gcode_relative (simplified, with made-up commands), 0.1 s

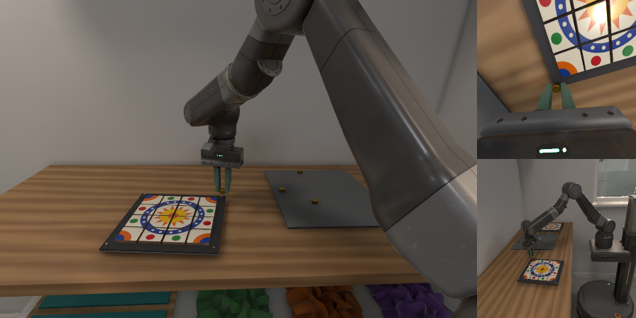R 613 269 49, 0 -1 -100, 30 95 -1, 17. Base. Camera -71 276 387, 94 -7 -34, -6 -100 3

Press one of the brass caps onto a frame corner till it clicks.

G91 G1 X-0.1 Y0.6 Z-2.5 A0.0 B0.0 C-1.3 S8.9
